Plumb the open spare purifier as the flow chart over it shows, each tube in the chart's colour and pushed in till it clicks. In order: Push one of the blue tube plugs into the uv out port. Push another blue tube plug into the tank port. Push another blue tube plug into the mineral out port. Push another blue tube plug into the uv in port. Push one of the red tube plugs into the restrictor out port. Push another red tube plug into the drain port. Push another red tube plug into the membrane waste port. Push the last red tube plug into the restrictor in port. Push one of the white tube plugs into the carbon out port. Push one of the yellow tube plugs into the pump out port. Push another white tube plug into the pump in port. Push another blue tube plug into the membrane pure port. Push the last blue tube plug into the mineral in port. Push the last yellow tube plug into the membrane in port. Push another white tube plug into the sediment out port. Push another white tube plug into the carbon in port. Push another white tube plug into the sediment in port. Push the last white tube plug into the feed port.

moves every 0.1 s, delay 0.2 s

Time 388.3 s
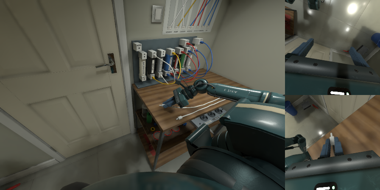C538 R530601353426567508511500599014e617550291 L383565231501600500417501444110e382539162 E466538

R492495528500519500500e495497512
R492496527500519500500
R491495527500519500500
R491496527500519500500
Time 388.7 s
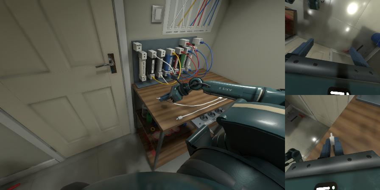C538 R526599367433567531541500591014e614547297 L383566231500600500417501444110e382539161 E466538

R491496528500519500500
R491497527500519500500
R491496528500519501500
R491497528500520501500
